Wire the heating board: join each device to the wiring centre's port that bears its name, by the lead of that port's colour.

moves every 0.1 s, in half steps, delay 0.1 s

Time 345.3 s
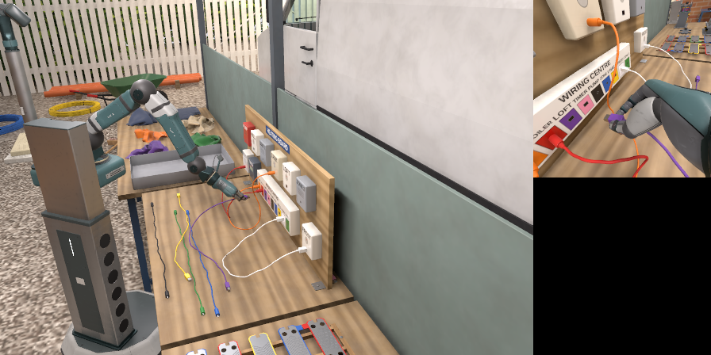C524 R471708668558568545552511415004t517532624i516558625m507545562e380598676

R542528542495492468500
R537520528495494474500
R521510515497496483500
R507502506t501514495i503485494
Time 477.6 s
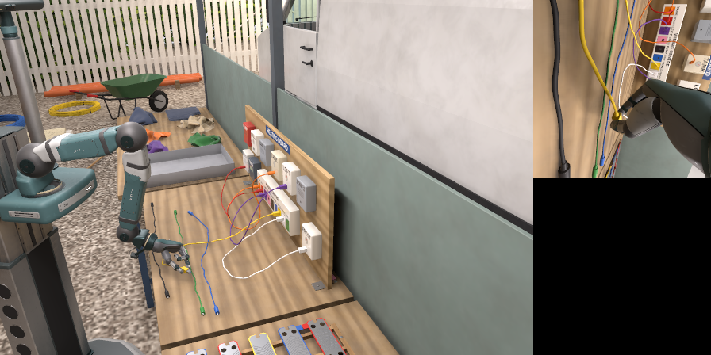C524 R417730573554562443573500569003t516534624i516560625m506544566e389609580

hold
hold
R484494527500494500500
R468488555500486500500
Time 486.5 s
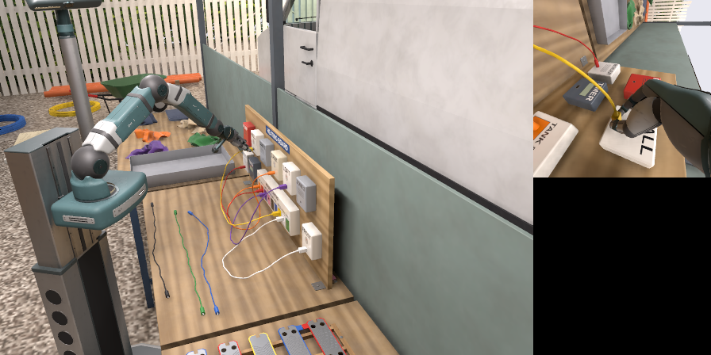C524 R475672719575565510486501599003t517534624i516559625m507545563e399582629

R506500499
hold
hold
hold
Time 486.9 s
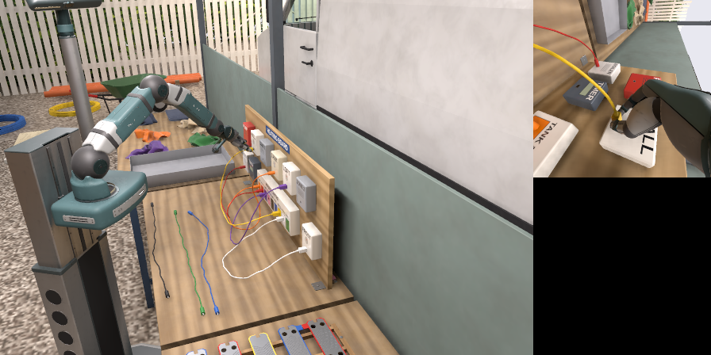C524 R475672719575565510486501599003t516534624i516559625m507545563e399581629

Ri503483494
R502500500t499507498i501492498
R498500500t500499500i500501500
R500500500500500500500t500497500i500502500
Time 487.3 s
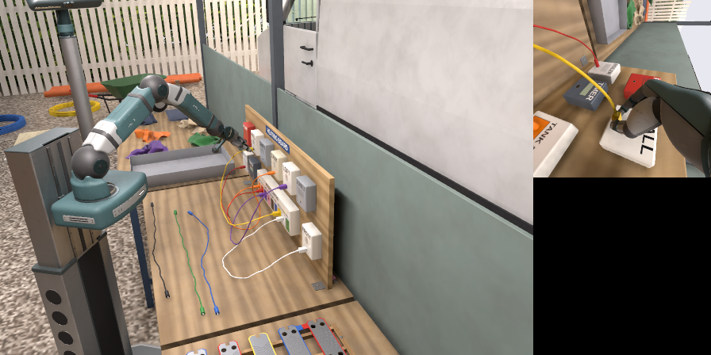C524 R474672719575565510486501599004t516534624i516560625m507545563e399581629

Rt500497500i500503500
R500500498
R498500498
R491500496t500499500m500499503
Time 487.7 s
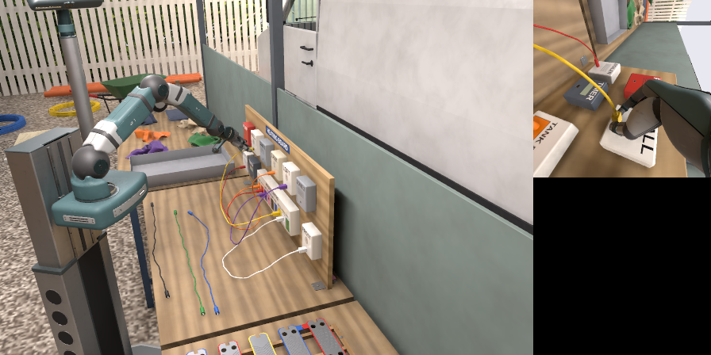C524 R475672718575565510486501599008t516531624i516563625m506545563e399581629

R485500495500498500500
R481500492t500499500i500501500
R479502491m500497504
R481500492500498500500m500497505
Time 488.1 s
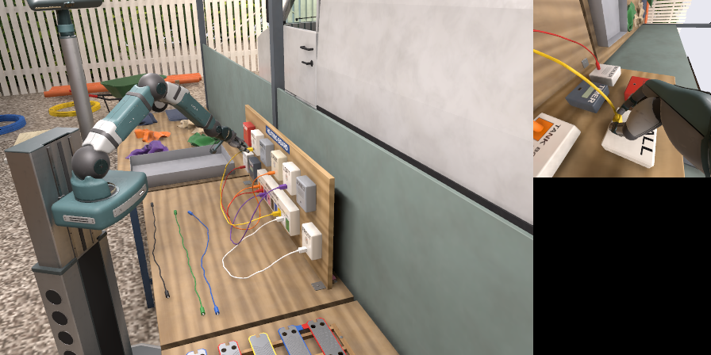C524 R471672717575565511485501599009t516530624i516564626m507544566e398580629

R483500492
R489502496t499499500m500500502
R494500499m500501502
hold
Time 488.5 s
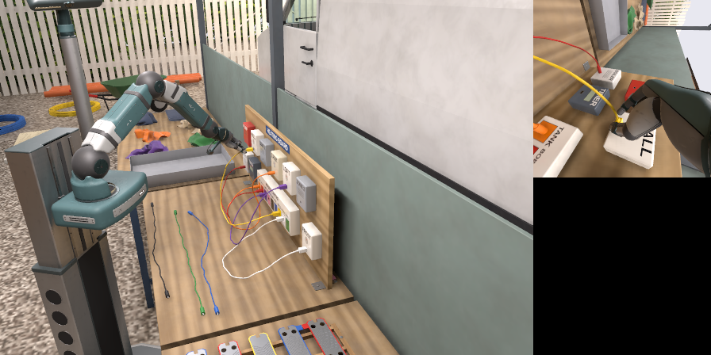C524 R468673716575565512484501599009t515529624i516565626m507542570e397578628

hold
R500500500t500504500i500495500m500502503
R502502500
Ri500495500
R500500500t500503500i500494500
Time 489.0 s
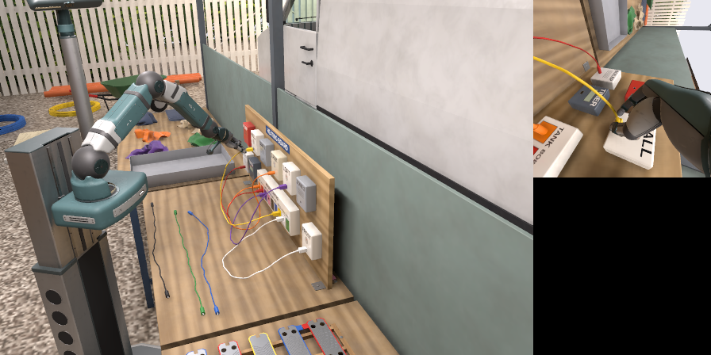C524 R468673716575565512484501599006t515532624i516562626m507543573e397578628

Rt500503500i501495500
Ri501494500
Rt500503500i501494499
R502500500t500503500i500499499
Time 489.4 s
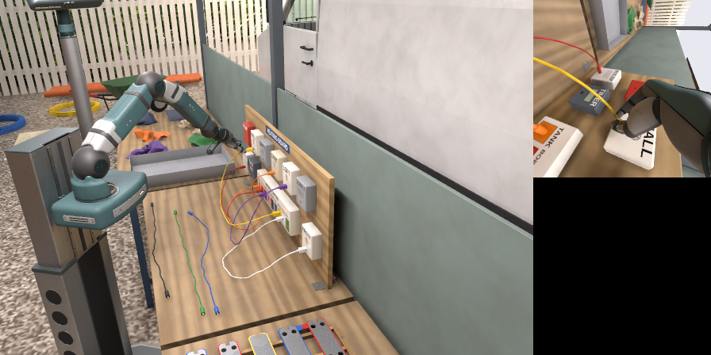C524 R468673716575565512484501599000t515535624i516556626m507544574e397578628

R506498501t500503500
R512498503t500499500i500498500
R516498503t500506498i501491498m500500499
R516498503500502500500t501512496i503485495m500500497
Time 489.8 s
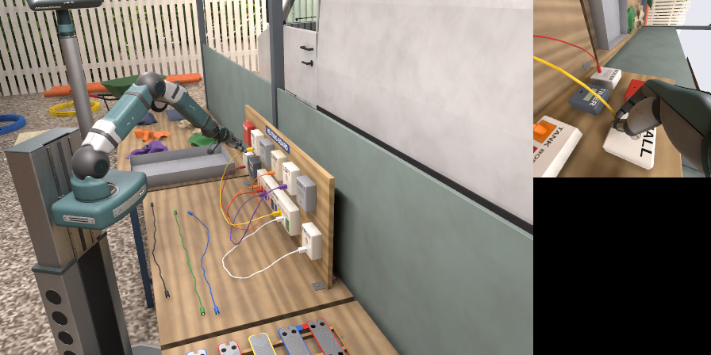C524 R469673717575565511484502599000t516535624i516554626m507544574e397579629

R522498503t501519493i503482492
R526500502t501521492i503481491m500500497
R531502500502504498500t501523491i502480490m500500497
R535502499m500500497
